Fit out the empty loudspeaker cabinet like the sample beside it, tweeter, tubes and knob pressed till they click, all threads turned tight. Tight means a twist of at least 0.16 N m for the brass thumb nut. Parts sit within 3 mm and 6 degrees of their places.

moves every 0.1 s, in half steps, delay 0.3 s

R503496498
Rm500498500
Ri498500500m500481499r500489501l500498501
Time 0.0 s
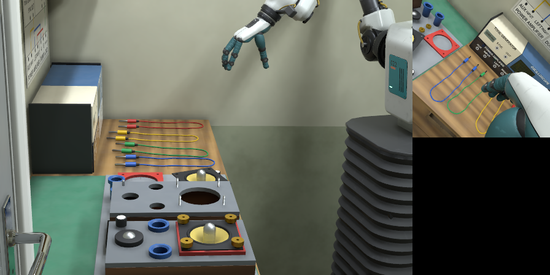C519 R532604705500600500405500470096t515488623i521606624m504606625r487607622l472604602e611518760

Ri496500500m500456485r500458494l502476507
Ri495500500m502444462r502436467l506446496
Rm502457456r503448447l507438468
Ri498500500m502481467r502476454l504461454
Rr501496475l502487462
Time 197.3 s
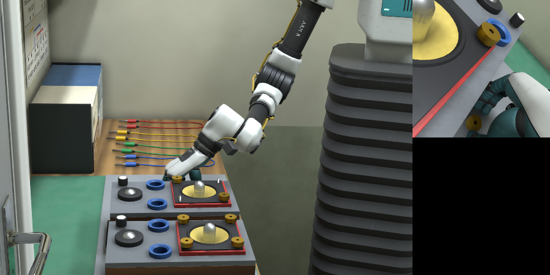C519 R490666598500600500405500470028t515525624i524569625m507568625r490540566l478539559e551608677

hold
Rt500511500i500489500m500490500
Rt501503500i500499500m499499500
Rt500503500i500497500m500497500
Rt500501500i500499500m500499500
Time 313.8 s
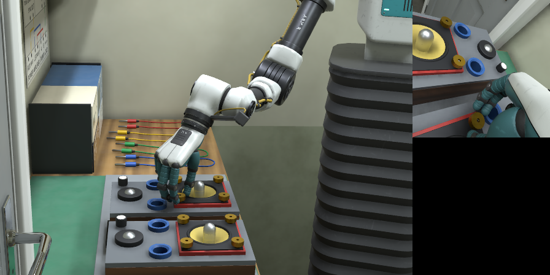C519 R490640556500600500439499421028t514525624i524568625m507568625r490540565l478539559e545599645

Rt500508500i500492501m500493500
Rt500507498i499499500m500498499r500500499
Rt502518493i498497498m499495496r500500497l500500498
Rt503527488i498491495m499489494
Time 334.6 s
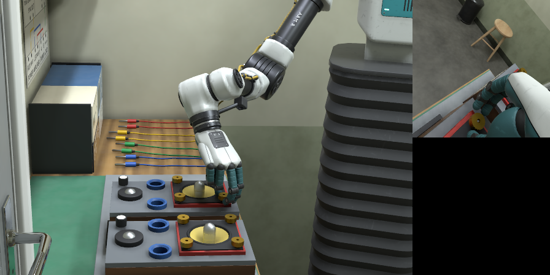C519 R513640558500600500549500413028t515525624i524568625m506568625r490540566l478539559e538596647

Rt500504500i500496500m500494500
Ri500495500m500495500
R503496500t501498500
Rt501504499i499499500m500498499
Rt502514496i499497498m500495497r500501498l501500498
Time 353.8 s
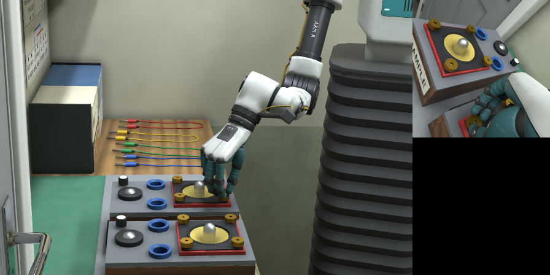C519 R513637558500600499429499430011t515534625i524559625m506560625r491540566l479539560e563607647

R503498500500480500500t499488499m500507500
R501496502500438500500t500497499
R500494503500410500500t500502500
R501494502500400500500
R503494500500400500500
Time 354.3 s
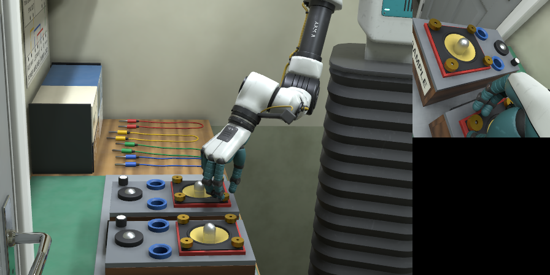C519 R514637558500600500437500423031t514522624i524568625m506568625r491540566l479539560e559607649

R503494500500400500500
R503492500499422498500t500501500
R503492500499460498500
hold
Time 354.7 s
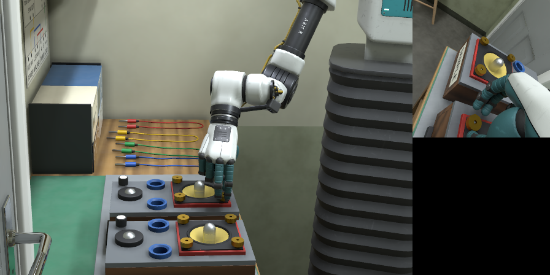C519 R513637558499600501503501400029t515524624i524568625m506568625r491540566l479539560e544602652

hold
Rt500504500i500496500m500495500
hold
Rt500504500i500496500m500495500
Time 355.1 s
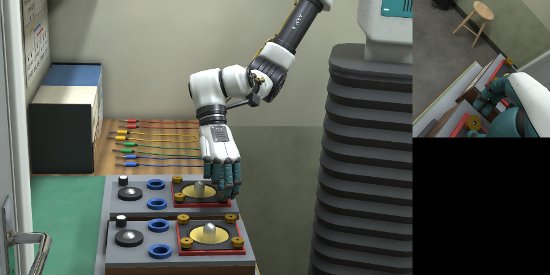C519 R513637558500600500529500404028t515525624i524568625m506568625r491540566l479539560e540599651

Rt500504500i500496500m500495500
Ri500496500
Rt500503500i500496500
Rt501500500i499500500
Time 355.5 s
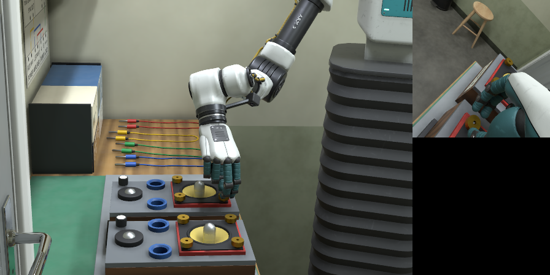C519 R513637558500600500529500404020t515529624i524565625m506564625r491540566l479539560e540599651

Rt501506498i499497499m500496498r499501499l500500499
Rt500502500i500499500m500499500r499500500
Rt500507498i500496499m500497499r500500499
Rt501513496i499493498m500494498r500500497l500500498
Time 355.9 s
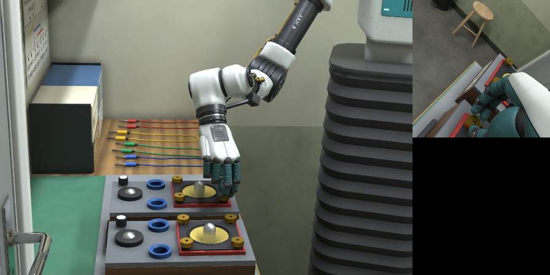C519 R513637558500600500529500404012t516533624i523561625m506559625r490540566l479539560e540599651

Rt500497501i500501501m500501501r500500501l500500501
Rt500503500i500499500m500499500r500501500l500500499
R502496503500504500500t499492503i501504502m500505502r500500502l500500501
R502498503500520500500
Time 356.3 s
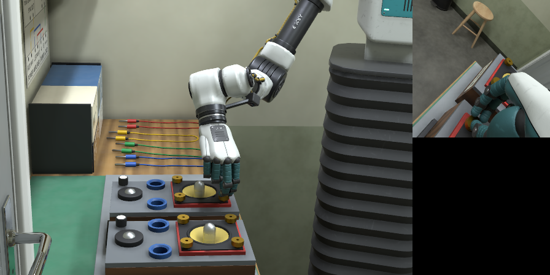C519 R513637558500600500529500404000t516542621i523555624m506554623r490540564l479539558e540599651

R502498503500546500500r500500501
R504498502500564500500
R503498500500572500500
R503498500500572500500m500501500
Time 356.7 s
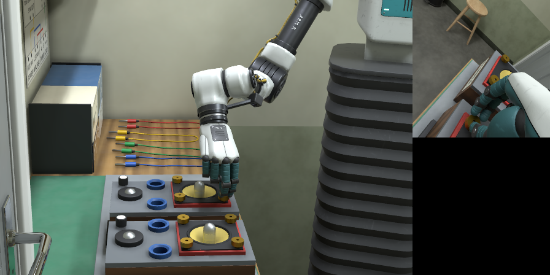C519 R513637558500600500513500401009t515535624i524559626m506559625r490540566l478539559e543601652

R503498500501572502500
R503498500501572502500
R502498499501574502500
R502498499498558501500
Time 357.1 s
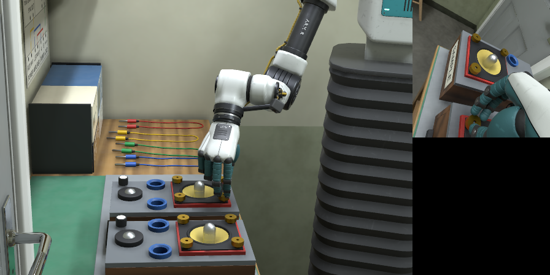C519 R513637559501600500468500405010t515534624i524559626m506560625r490540566l478539559e551605653

hold
R503496500501506502500
hold
hold
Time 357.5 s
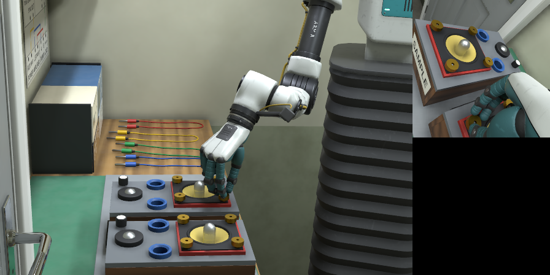C519 R513637558500600499430500429010t515534624i524559626m506560625r490540566l478539559e562607647

R503496500500502500500t500491500i500509500m500508500
R503496500500498500500
R503498500500462500500m500507500
R501498502500420500500
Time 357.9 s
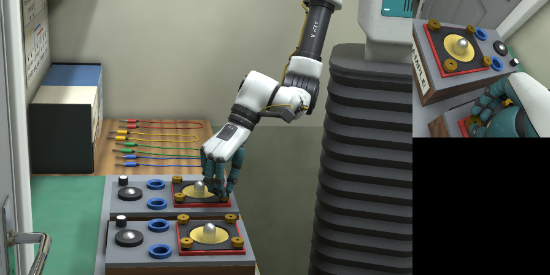C519 R513637558500600500429500430013t515533624i524561626m506561625r490540566l478539559e563607647

R500494503500402500500
R501494504500398500500
R504494502499398498500
R503494500499408498500
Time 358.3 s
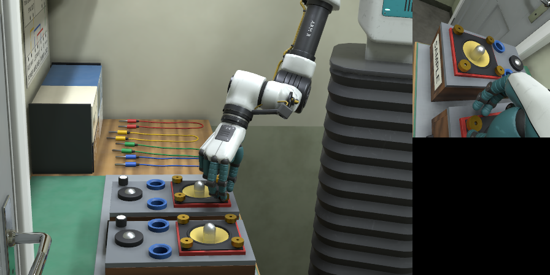C519 R513637558500600500458500409027t515526624i524568626m506568625r490540566l478539559e557607650

R503492500499442498500
R503494500499478498500
hold
Rt500505500i500494500m500495500
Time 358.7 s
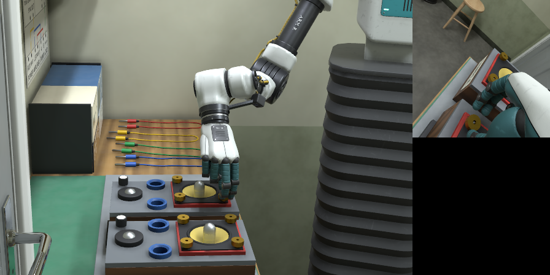C519 R513637558499600500524500403028t515526624i524568626m506568625r490540566l478539559e542600651

hold
Rt500505500i500493500m500495500
Rt500504500i500495499m500495500
R503496500t500504500
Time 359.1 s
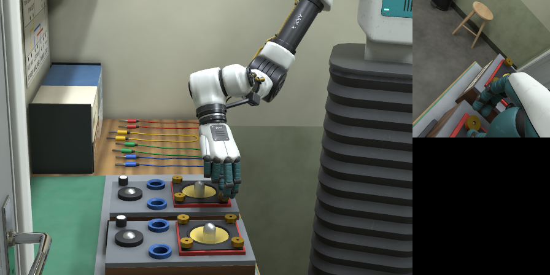C519 R513637558500600500529500404023t515527624i524566626m506566625r490540566l478539559e540599651

Rt500503499i500497499m500498499
Rt501510497i499494499m500495498r500500498l501500499
Rt500504499i499499500m500498499r500500499l501500500
Rt501511497i499496499m500494499r500500498l500500498
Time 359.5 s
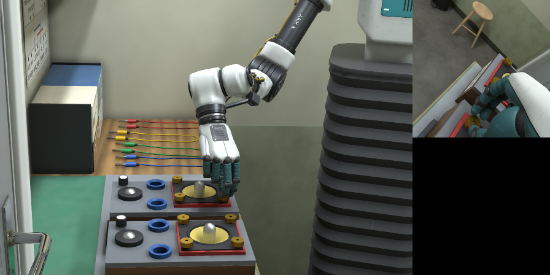C519 R513637558500600500528500404011t515533624i524559625m506560625r490540566l478539559e540599651

Rt499494502i500503501m500502502r500500501l500500501
R502496503500508500500t499495502i501503501
R502496503500532500500m500504501
R501498502500558500500
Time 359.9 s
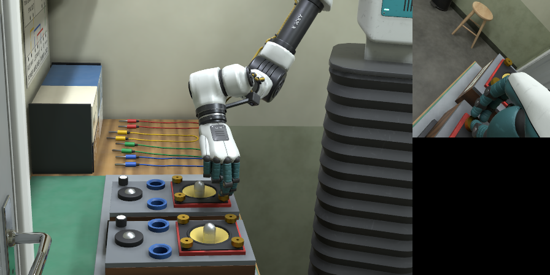C519 R513637558500600500528500404000t516541622i523556624m506556624r490540565l479539558e540599651

R504498502500570500500
R506496501500572503500
R504496499500572503500
R502498499501572502500
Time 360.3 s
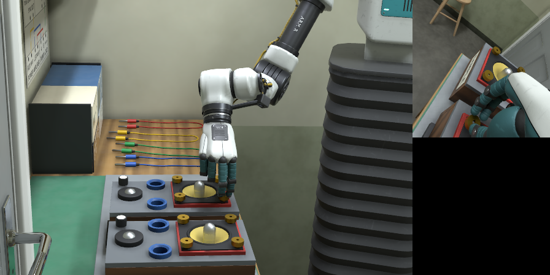C519 R513637558501600500500500400010t515534624i524559626m506560625r490540566l479539560e544602653

R500498500500572500500
R502498499500566500500
R503498500501544502500
hold
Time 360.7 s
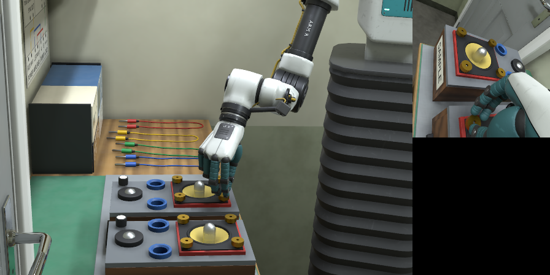C519 R513636558500600499444500417010t515534625i524559626m506560625r490540566l479539560e559607650

hold
hold
hold
hold
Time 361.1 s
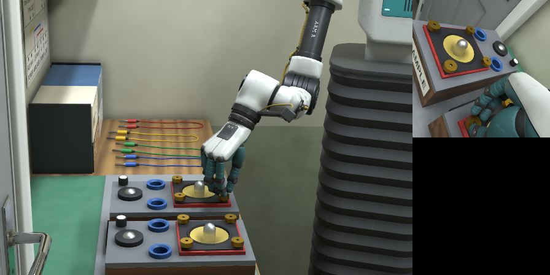C519 R513636558500600500429500430010t515534625i524559626m506560625r490540566l479539560e563607647

R504498502
hold
hold
hold
R501498502
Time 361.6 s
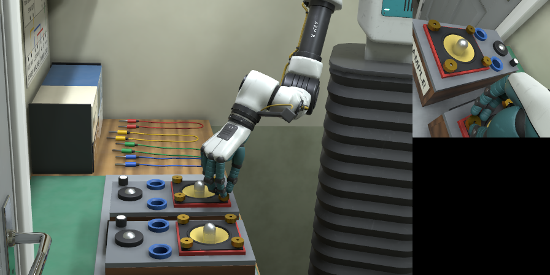C519 R513637558500600500429500430010t515534625i524559626m506560625r490540566l479539560e563607647

Rt500491500i500509500m500509500
hold
Rm500508500
hold
hold
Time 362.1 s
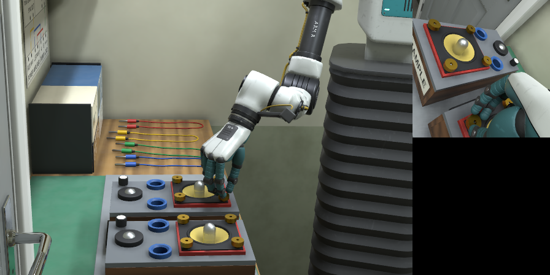C519 R513637558500600500429500430022t515528625i524565626m506566625r490540566l479539560e563607647

hold
R503498500500498500500
R501500502500492500500m500499500
R501502502500488500500
R501504502500488500500
R501506502500492500500
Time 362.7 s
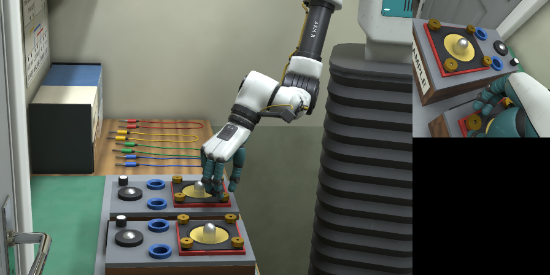C519 R513637558500600500429500429028t515525624i524568626m506569625r490540566l479539560e563607647

R501508502500496500500
R503506500
hold
hold
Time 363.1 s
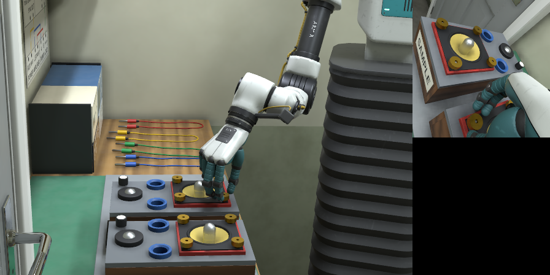C519 R513639559500600500435500424028t515525625i524568626m506568625r490540566l479539560e561607648

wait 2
R503496500t500506500i500494500m500496500
hold
Ri500494500m500495500
Rt501500500i500495500m500495500
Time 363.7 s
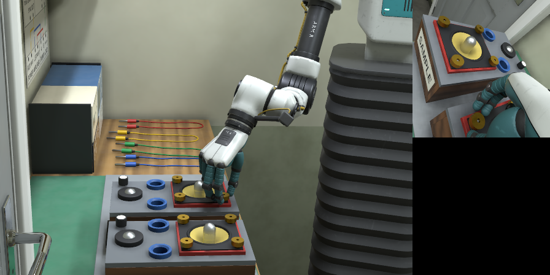C519 R513640558500600500436500424026t515526625i524567626m506567625r490540566l479539560e561607649

Ri500497500
Rt501510497i499496498m500498498r500500499l500500499
Rt502520494i498492497m500495497r500500497l500500497
Rt502527491i498489496m500492496l501500497
Rt502525491r500500497
